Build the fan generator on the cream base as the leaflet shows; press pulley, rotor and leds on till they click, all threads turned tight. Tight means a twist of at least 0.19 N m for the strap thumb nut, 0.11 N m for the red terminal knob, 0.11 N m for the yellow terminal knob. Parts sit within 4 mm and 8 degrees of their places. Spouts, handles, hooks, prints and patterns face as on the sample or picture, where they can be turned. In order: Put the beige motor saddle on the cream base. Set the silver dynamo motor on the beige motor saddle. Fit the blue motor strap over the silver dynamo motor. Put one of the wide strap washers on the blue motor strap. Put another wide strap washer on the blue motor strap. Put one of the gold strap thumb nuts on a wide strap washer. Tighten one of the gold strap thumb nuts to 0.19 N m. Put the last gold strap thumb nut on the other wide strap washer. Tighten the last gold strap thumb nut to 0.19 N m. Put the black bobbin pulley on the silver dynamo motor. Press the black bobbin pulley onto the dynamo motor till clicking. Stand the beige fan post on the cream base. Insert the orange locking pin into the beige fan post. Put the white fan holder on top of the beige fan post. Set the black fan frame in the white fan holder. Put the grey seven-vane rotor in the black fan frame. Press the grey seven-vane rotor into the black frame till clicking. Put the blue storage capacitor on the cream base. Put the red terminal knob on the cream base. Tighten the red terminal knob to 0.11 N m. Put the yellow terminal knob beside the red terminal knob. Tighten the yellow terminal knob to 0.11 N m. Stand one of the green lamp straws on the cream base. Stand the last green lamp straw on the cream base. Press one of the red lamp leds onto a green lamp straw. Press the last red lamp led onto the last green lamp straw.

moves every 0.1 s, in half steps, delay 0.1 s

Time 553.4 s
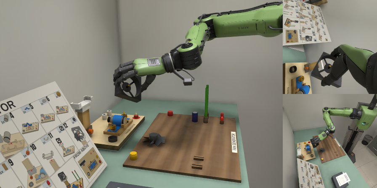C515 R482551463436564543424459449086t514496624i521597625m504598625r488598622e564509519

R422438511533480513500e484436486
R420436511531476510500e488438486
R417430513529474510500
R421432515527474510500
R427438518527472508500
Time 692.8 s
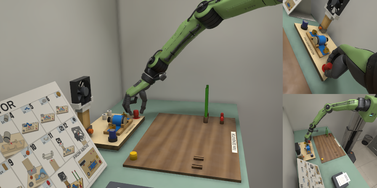C515 R489595515497600506406499467031t515524624i523570625m506570625r490540566e564498509

R505500497524434514500
R505500497522436515500
R506500499520436519500
R508502501517438523500
R506502501517442525500
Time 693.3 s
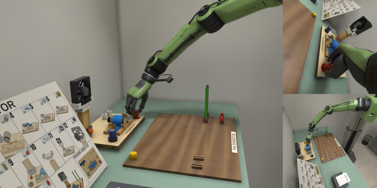C515 R490595515475595518439500420031t515524624i523570625m506570625r490540566e566503509

R506502499513452522500
R506500499511462520500
R504500501508472517500
R502500502504480515500t500503500i500497500m500497500
R502500500t500504500i500496500
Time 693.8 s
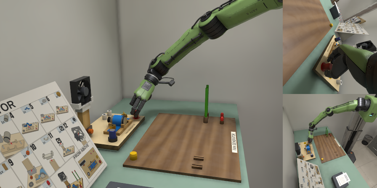C515 R490595515452587514471500404031t515524624i523570625m506570625r490540566e568508508

Ri500496500m500496500
Rt500503500i500496500m500496500
R500500500500502498500t500503500i500496500
R500500500499506496500t500498500i500496500m500496500
R498498500497512492500i500496500m500496500
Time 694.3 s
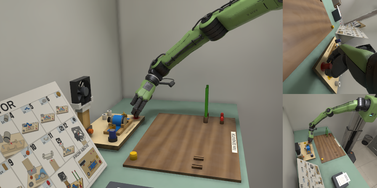C515 R490595515451586514473500404021t515528624i523564625m506565625r490540566e568508508

R496498499496522485500i501500500
R496498499493530481500t500507499i500498499m500499499
R496498499489542478500t501514497i499495498m500496498r500500497
R494498499485550476500t501520495i498492497m500493497
R494498499483558477500t501511497i499495498m500495498r500500497
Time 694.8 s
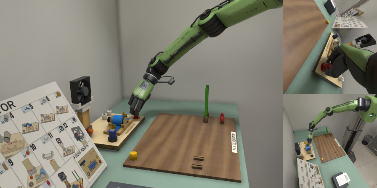C515 R490595515469593518448500414018t515529624i524562625m506563625r490541564e566503509

R494498501483560479500i499494498r500500497
R494498501480564483500m500494498
R496498501478564485500i499495499r500500497
R497498504478564487500
R497498504477564489500r500501497
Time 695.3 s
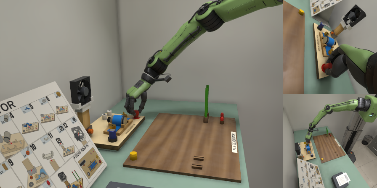C515 R490595515494599511411499454017t515530624i524561625m506563624r490541560e564498509

R497498504481564493500
R500498502486562496500
R500498502488560500500t502511497m499495498r500501498
R502498502486562502500
R503498505479562505500
